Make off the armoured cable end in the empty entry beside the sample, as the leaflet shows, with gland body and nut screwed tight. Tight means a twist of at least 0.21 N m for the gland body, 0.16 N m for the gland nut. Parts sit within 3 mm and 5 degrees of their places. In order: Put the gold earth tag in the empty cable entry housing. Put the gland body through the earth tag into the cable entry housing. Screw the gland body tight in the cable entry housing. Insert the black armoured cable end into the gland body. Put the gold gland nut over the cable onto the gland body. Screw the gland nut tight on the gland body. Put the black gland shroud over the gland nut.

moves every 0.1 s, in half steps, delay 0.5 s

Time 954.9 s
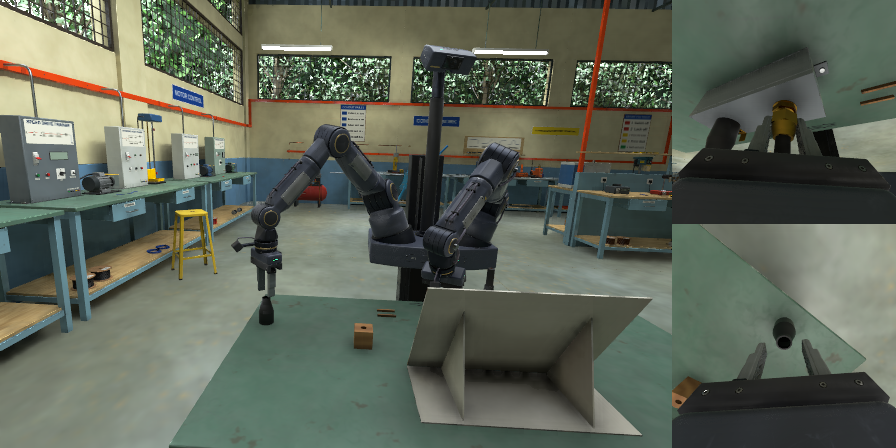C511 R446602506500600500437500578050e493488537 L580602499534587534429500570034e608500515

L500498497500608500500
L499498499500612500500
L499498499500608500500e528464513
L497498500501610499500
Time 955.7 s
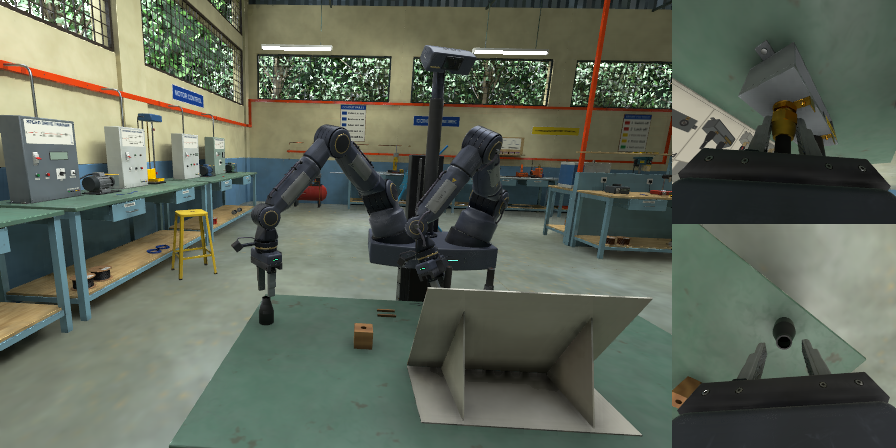C511 R446602506500600500437500578050e493489537 L580602498531587462577501564034e606485526

L498498504499566499500
L501498504499524499500
hold
hold
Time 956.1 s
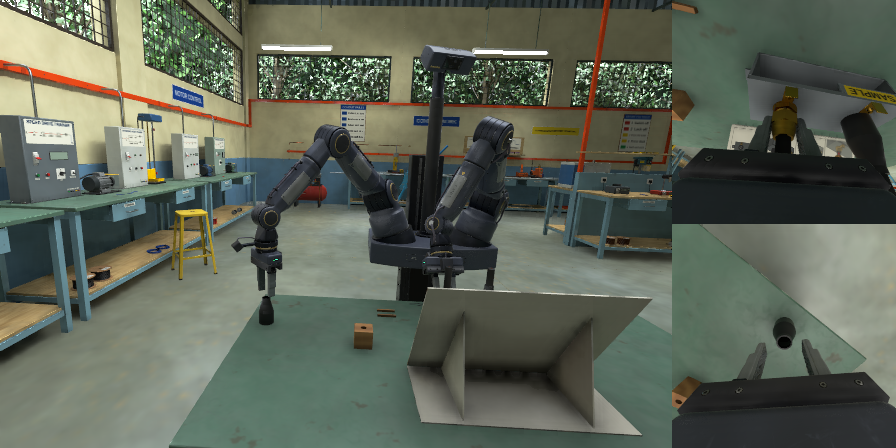C511 R446602506500600500437500578050e493489537 L579602498493587452599500486034e618480525

L500498503500500500514
L500498503500500500512
hold
hold
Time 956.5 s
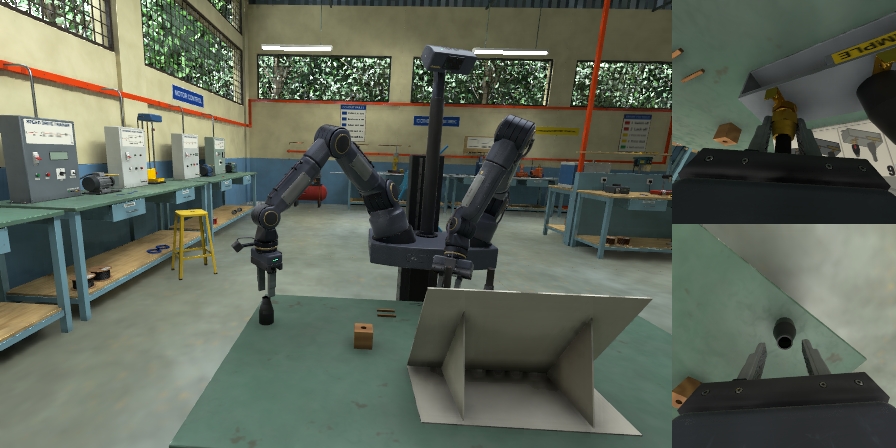C511 R446603506500600500437500578050e493489537 L579602498475587459586500448034e626480523

L503498500500490500500
L504498499500452500500
L504498499500412500500
L504498499499392499500e418512520
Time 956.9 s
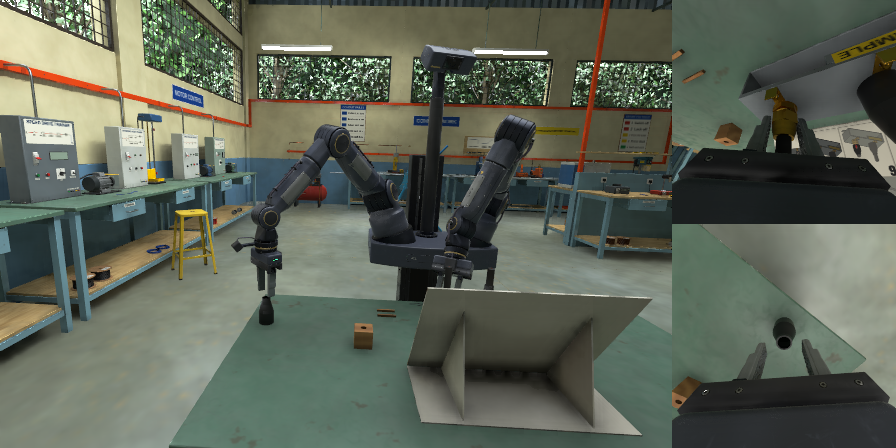C511 R446602506500600500437500578050e493488537 L578602498475587459585500448046e626480523

L506500500499390499500
L508500503500388500500
L507500505500388500500
L505500506500390500500
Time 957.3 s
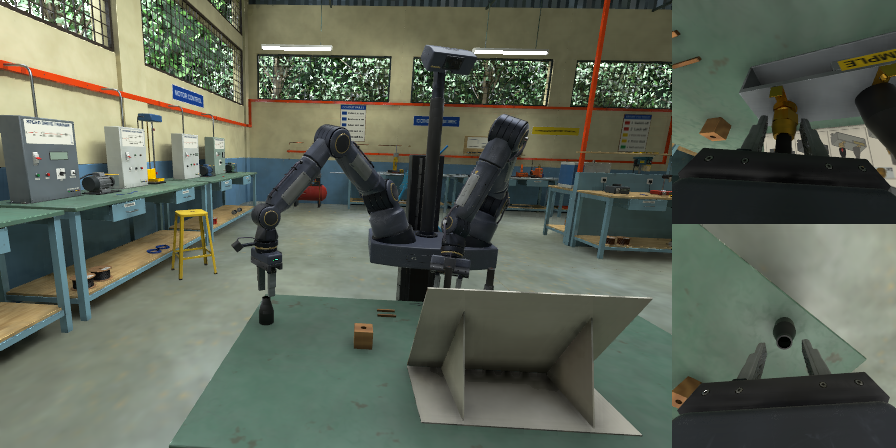C511 R446602506500600500437500578050e493488537 L579602498490588453598501480046e617479526

L504500507500388500500
L505498506500390500500
L505498506500390500500e500546467
L504500507500390500500
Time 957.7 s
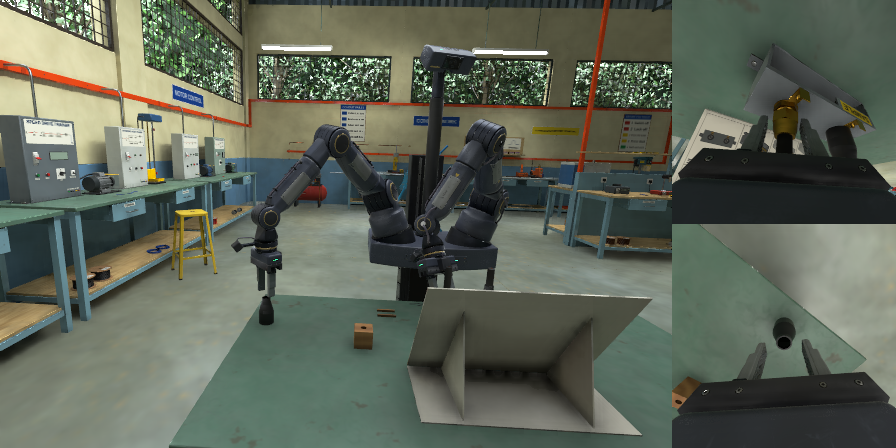C511 R446602506500600500437500578050e493488537 L580602497528587461581500559046e605485526

L503500506501390501500
L501500504501392501500
L500500506500392500500
L500500506500390500500
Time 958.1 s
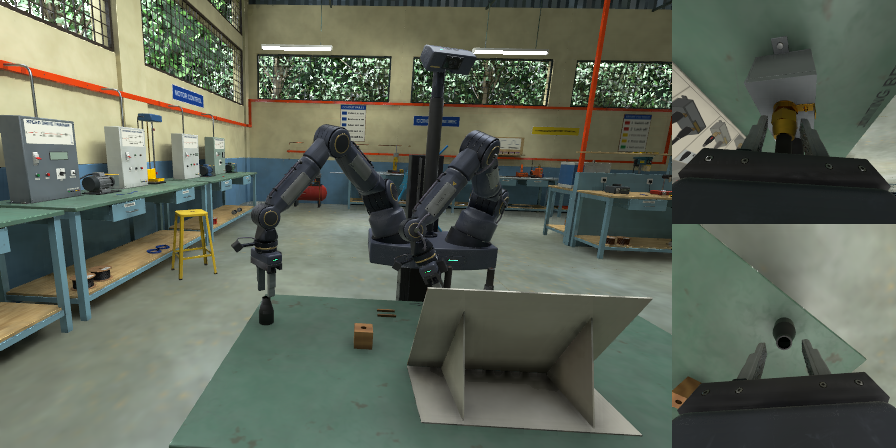C511 R446602506500600500437500578050e493488537 L580602498548587495509501600046e602494521

L498498504500390500500
L500498503500392500500
L500498503499390501500
L497498503499392501500
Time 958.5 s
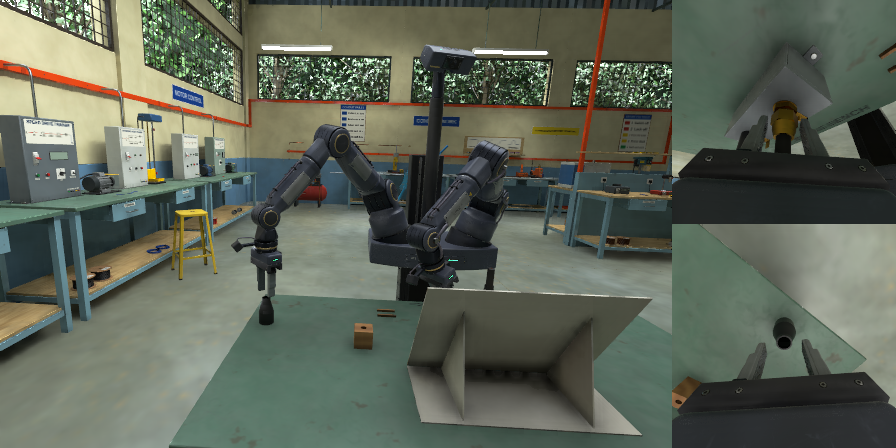C511 R446602506500600500437500578050e493488537 L580602499536587533432500573046e608500515

L499498501500396500500
L500498500501438501500
L503498500500478503460
L501498501499498501460
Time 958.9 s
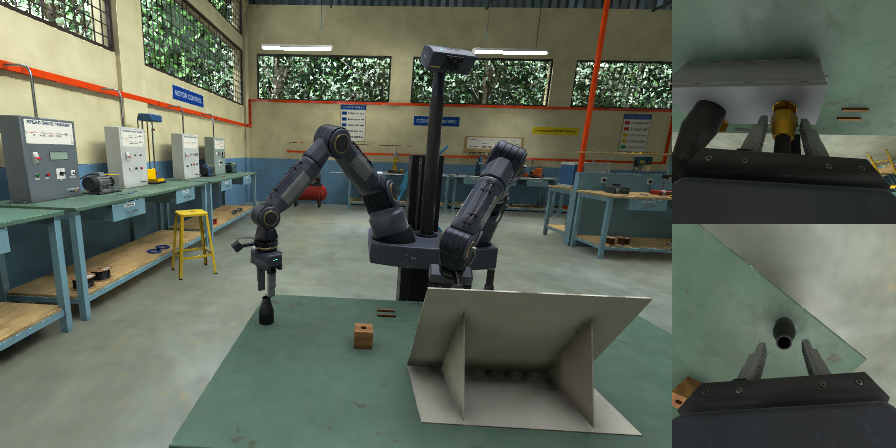C511 R446602506500600500437500578050e493488537 L579602500500588548400500499046e620497512

L503498503500500500460
hold
L503500500500500500464
hold
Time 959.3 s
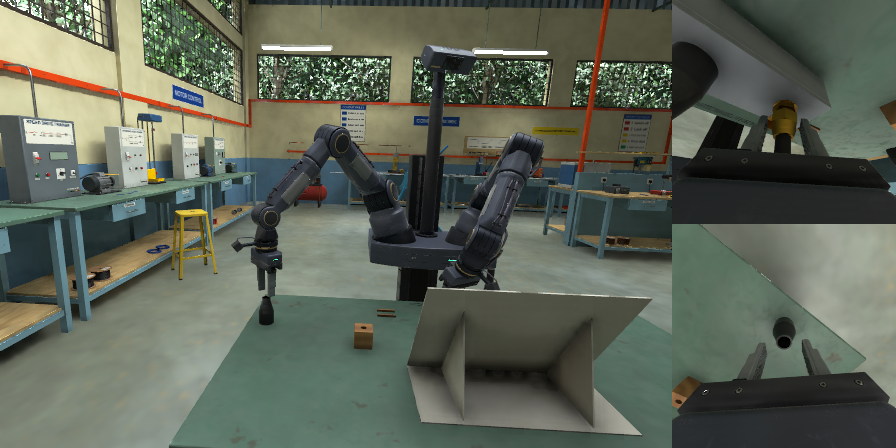C511 R446602506500600500437500578050e493488537 L579602499476587542413500451046e629492513

L501500501500508500500
L503500503500548500500
L504500502500590500500
L504500502499606501500
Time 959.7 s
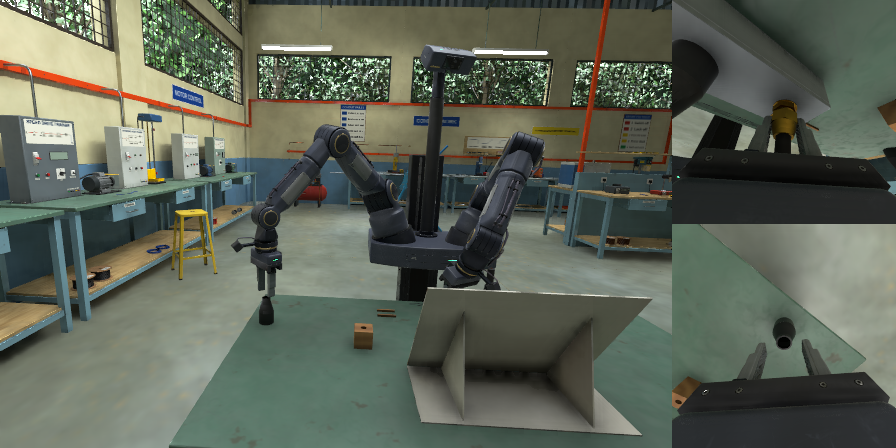C511 R446602506500600500437500578050e493488537 L579602500476587542413500451034e629492513

L506500500499610501500
L506500500499610501500
L504500499499614501500
L504500499500610500500
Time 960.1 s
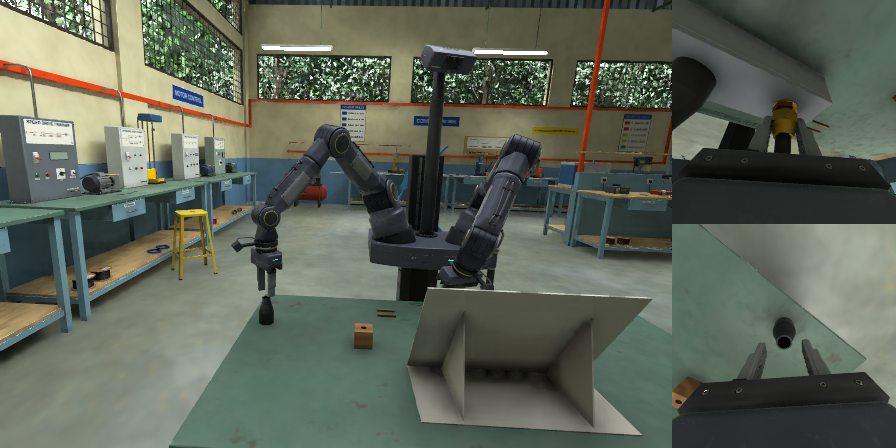C511 R446603506500600500437500578050e493488537 L579602500493587548401500484034e623496512

L503500497500608500500
L503502497500612500500e472484523
L502502496501612501500
L500502497501610501500
